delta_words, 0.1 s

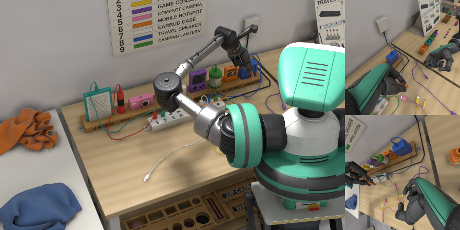R 459 1180 1497, -72 22 -66, -35 71 62, 13, tips 18 27 107, 18 67 108, 6 43 74, -10 41 66, -21 39 59. L 315 1138 1511, 45 82 -36, -16 -32 -93, 0, tips 9 -38 126, 16 -54 126, 7 -45 63, -10 -43 56, -22 -42 51. Base. Camera 1324, 0 67 74, 100 -1 0

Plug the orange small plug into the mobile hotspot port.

R left 15 down 5 near 8 tipnear 7 cw 1 tipleft 6t500500500m500500500r500500500l499500500 L right 9 down 5 near 23 tipnear 2 cw 11 tipright 9t507482495i502515495m500500500r500500500l500500500 B500500500
